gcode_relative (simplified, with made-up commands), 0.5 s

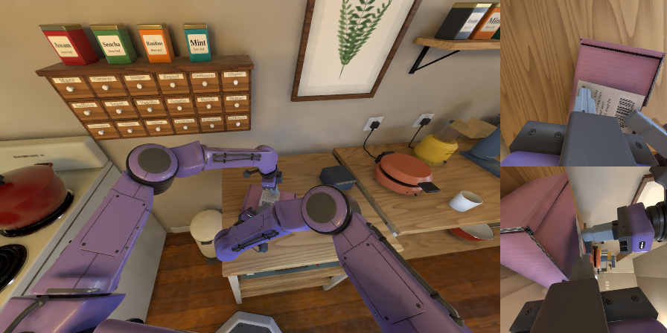R 502 -5 96, 82 -55 -15, 16 -3 99, 0. L 591 -32 96, 10 -25 -96, -98 12 -14, 0. Base. Camera 132 11 666, 72 10 -69, 13 -99 0

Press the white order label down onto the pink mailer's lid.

T1 G91 G1 X0.2 Y-0.1 Z0.4 A0.0 B0.0 C0.0 S14.3
T2 G91 G1 X0.3 Y-0.2 Z-4.5
